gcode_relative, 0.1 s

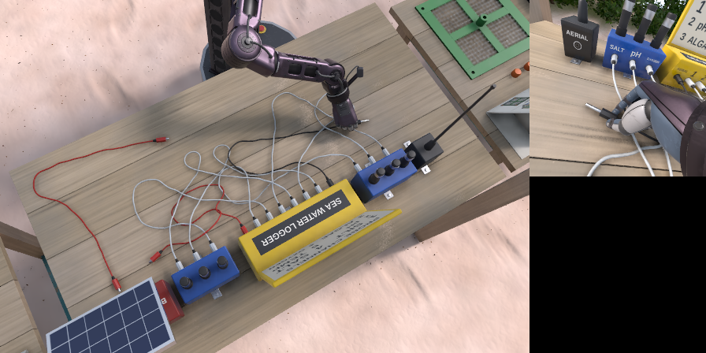R 523 -349 12, 27 25 -93, 68 -74 0, 2, tips 14 28 105, 13 49 106, 5 37 60, -8 34 53, -18 33 48. Base. Camera 516 -1021 1231, -11 30 -95, 87 50 6

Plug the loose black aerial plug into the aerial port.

G91 G1 X1.1 Y0.8 Z-0.3 A0.0 B0.0 C0.0 S0.0
M100 (middle) 0.0 0.0 -0.9
